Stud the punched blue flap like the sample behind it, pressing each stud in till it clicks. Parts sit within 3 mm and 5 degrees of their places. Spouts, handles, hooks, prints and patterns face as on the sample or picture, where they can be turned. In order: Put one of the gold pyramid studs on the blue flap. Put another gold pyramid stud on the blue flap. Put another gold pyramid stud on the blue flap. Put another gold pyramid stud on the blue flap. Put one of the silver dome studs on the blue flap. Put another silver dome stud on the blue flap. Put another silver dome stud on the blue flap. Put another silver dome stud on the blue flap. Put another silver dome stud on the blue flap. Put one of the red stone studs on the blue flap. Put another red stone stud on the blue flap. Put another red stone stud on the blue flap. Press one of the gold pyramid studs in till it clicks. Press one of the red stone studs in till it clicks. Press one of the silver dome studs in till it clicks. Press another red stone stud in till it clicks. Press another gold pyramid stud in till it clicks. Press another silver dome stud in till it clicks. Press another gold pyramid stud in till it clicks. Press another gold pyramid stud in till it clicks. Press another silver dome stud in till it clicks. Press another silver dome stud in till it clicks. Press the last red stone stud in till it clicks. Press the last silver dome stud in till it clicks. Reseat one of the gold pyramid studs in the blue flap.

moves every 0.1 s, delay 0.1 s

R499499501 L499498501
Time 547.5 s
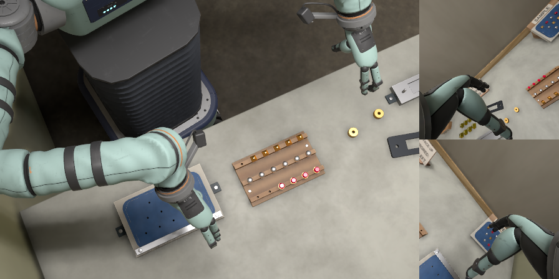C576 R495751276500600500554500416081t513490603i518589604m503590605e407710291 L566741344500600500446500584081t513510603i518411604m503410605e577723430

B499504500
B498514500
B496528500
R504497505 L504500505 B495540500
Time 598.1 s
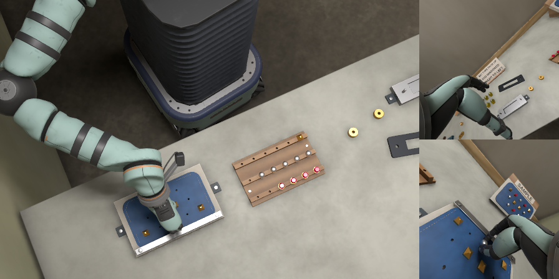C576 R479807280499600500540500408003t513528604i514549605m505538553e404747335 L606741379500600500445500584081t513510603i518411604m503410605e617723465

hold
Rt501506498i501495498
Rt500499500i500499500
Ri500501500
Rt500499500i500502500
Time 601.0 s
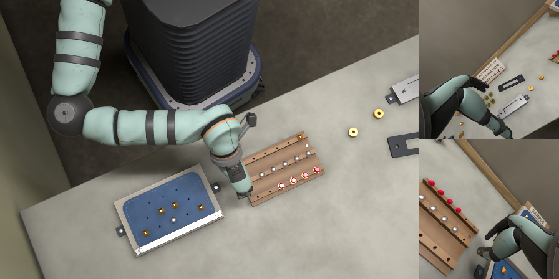C576 R518800300499600500540500408010t513523604i513555606m505536562e433755327 L606741379500600500445500584081t513510603i518411604m503410605e617723465

R522505513
R513505508
R506504504
R501502502
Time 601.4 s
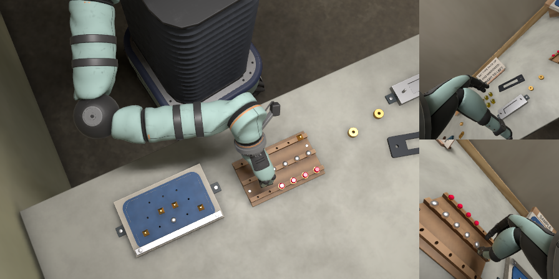C576 R528803306499600500540500408010t513523604i513555606m505536562e444758327 L606741379500600500445500584081t513510603i518411604m503410605e617723465

R499501501
hold
hold
hold
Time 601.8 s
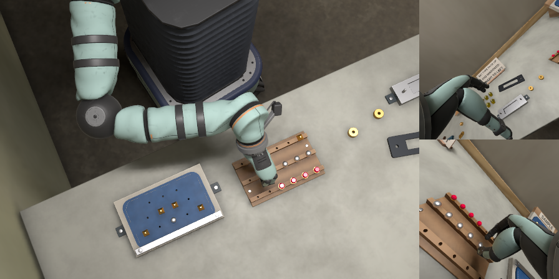C576 R529804306499600500540500408010t513523604i513555606m505536562e444759327 L606741379500600500445500584081t513510603i518411604m503410605e617723465

hold
hold
R498498500
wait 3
R499503501
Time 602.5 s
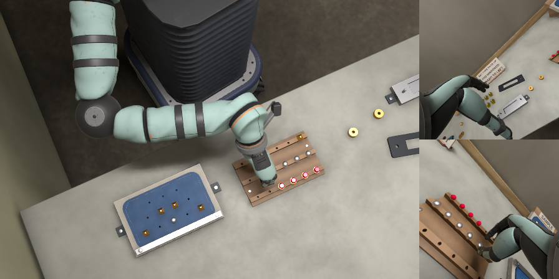C576 R529804306499600500540500408010t513523604i513555606m505536562e444759327 L606741379500600500445500584081t513510603i518411604m503410605e617723465

R499507501
R499507501
R499506500t500503500i500497500
R499504500t500505500i500494500
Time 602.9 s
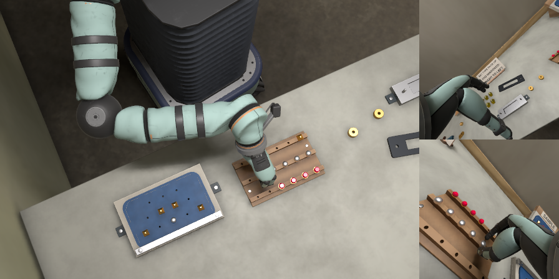C576 R529807306499600500540500408010t513523605i513555606m505536562e444760328 L606741379500600500445500584081t513510603i518411604m503410605e617723465

R499501501t500505500
Rt500505500i501494500
R499499501t500501500i501498500
Rt500504499i501494498
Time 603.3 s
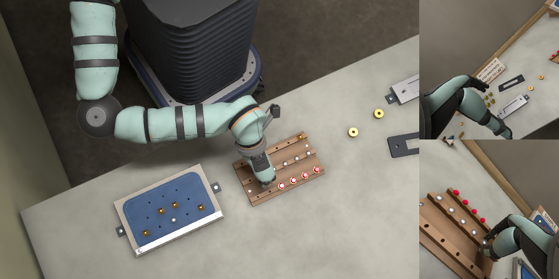C576 R529808306499600500540500408003t513527605i513550606m505536562e444761328 L606741379500600500445500584081t513510603i518411604m503410605e617723465

R499498501t501509497i502490496m500500498
R499493501t501511496i502489496m500500497
R497487500
R489483497t501511496i501489496m500500497
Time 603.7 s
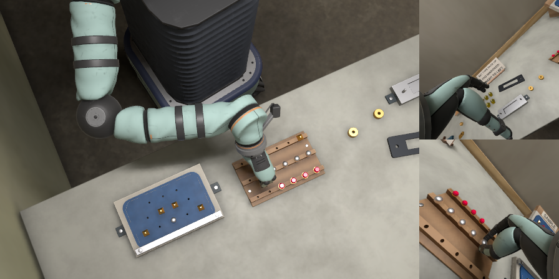C576 R529806306499600500540500408002t513528604i514549605m505536560e444761328 L606742379500600500445500584081t513510603i518411604m503410605e617723465

R479481493t501511497
R466485488m500500497
R456491485
R451495483
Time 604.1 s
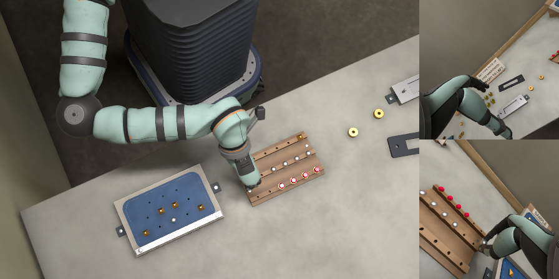C576 R518800302500600500540500408002t513528604i513549605m506537557e435756327 L606741379500600500445500584081t513510603i518411604m503410605e617723465

R451497483m500500498
R451498483500500500500
R452498484
R452498483m500501498
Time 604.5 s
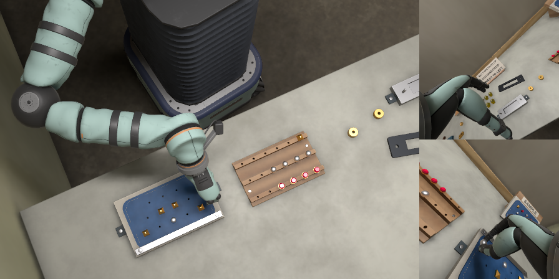C576 R496799293500600500540500408002t513528604i513549605m506537555e415750330 L606741379500600500445500584081t513510603i518411604m503410605e617723465

R452499483e469479514
R452501483
R453502484
R460504487
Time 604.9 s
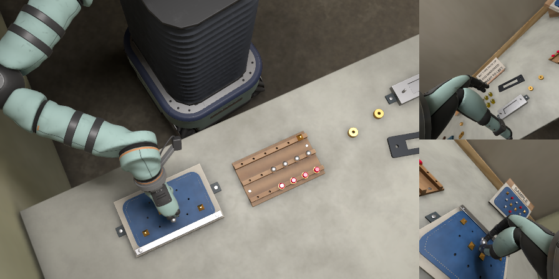C576 R475800285500600500540500408002t513528604i513549605m506538553e400741337 L606741379500600500445500584081t513510603i518411604m503410605e617723465

R470506490
R482507494
R492507498
R498504500
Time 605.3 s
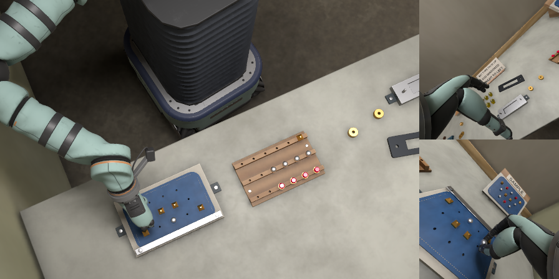C576 R464803281500600500540500408002t513528604i513549605m506538553e394737341 L605741379500600500445500584081t513510603i518411604m503410605e617723465

R500501501
hold
hold
hold
hold
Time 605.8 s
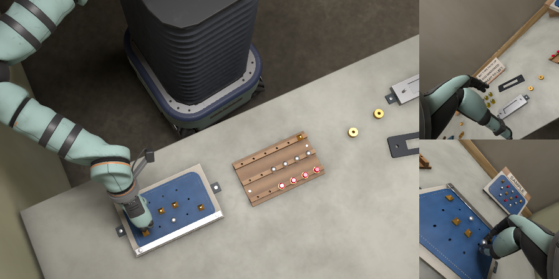C576 R464804281500600500540500408002t513528604i513549605m506538553e394738341 L606741379500600500445500584081t513510603i518411604m503410605e617723465

hold
R501498501
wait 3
R500500501
R500501501
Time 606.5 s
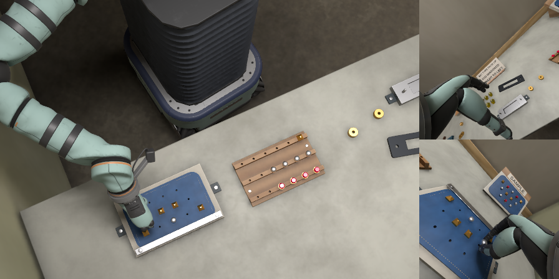C576 R464804281500600500540500408002t513528604i513549605m506538553e394738341 L606741379500600500445500584081t513510603i518411604m503410605e617723465

R500502501
R500503501
R500502501
R500501501
